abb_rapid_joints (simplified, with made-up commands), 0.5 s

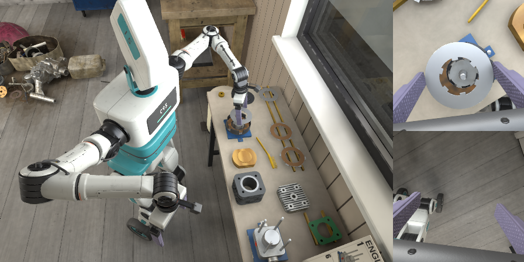R joints -15 128 26 110 -53 83 -148, 382 -335 305, 0 0 -100, 0 -100 0, 128. L joints 77 89 -82 129 78 -80 51, 362 383 122, 18 4 -98, 17 -99 -1, 116. Torso joints 388. Base. Camera 593 -576 1188, -29 55 -79, 88 47 1
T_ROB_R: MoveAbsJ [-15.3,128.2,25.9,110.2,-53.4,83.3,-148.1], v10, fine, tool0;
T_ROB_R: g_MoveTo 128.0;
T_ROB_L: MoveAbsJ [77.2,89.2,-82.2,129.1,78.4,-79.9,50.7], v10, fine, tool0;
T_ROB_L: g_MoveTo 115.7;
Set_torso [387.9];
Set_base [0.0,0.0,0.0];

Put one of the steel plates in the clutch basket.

T_ROB_R: MoveAbsJ [-15.2,128.2,25.9,110.2,-53.4,83.3,-148.1], v10, fine, tool0;
T_ROB_L: MoveAbsJ [72.3,88.0,-85.6,129.0,73.0,-74.0,54.3], v100, fine, tool0;
T_ROB_L: g_MoveTo 105.7;
Set_base [0.1,-0.2,0.0];
